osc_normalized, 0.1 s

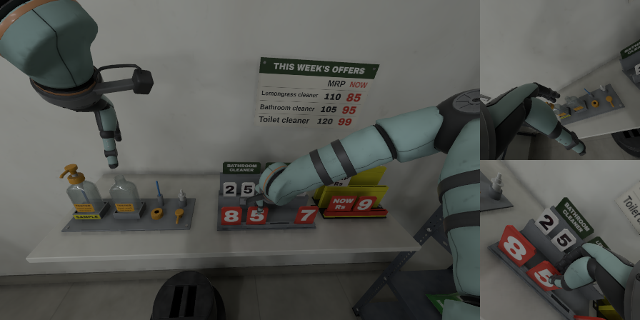R 465 -306 83, 0 0 -100, 91 -41 0, 2, tips 13 30 105, 18 45 105, 4 45 106. L 498 9 338, 0 0 -100, -100 0 0, 81, tips 13 10 103, 18 -89 104, 3 -90 105. Base. Camera 141 -44 507, 74 -42 -53, -46 -88 6

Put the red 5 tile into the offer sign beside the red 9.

[0.000, -0.001, 0.028, 0.000, 0.000, 0.000, 1.00, 0.000, 0.000, 0.000, 0.000, 0.000, 0.000, 0.000, 0.000, 0.000, 0.000, 0.000, 0.000, 0.000, 0.000, 0.000, -1.00, 0.000, 0.000, 0.000, 0.000, 0.000, 0.000, 0.000, 0.000, 0.000, 0.000, 0.000, 0.000]
